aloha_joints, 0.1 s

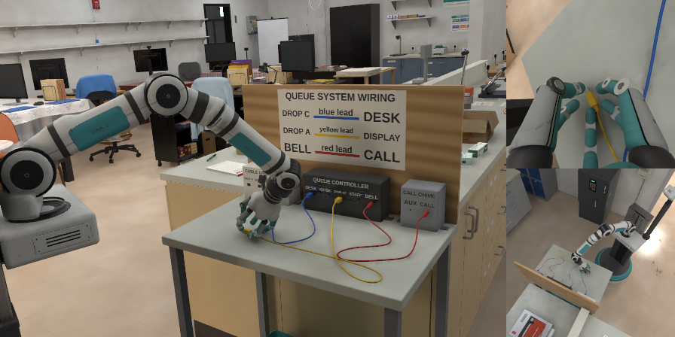R joints 14 61 73 36 72 41, 642 -4 887, -17 62 -77, 20 -74 -64, 38, tips 0 -28 147, 26 -8 146, 16 22 147, -16 22 147, -26 -9 147. Torso joints 736. Base. Camera -87 -1171 1467, 52 81 -28, 82 -56 -7
[0.251, 1.072, 1.279, 0.626, 1.256, 0.707, 0.24, 0.000, -0.028, 0.147, 0.026, -0.008, 0.146, 0.016, 0.022, 0.147, -0.016, 0.022, 0.147, -0.026, -0.009, 0.147, 0.736, 0.000, 0.000, 0.000]

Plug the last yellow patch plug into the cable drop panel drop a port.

[0.251, 1.083, 1.274, 0.628, 1.249, 0.703, 0.17, 0.000, -0.020, 0.147, 0.019, -0.007, 0.146, 0.012, 0.016, 0.146, -0.012, 0.016, 0.147, -0.019, -0.006, 0.147, 0.736, 0.000, 0.000, 0.000]
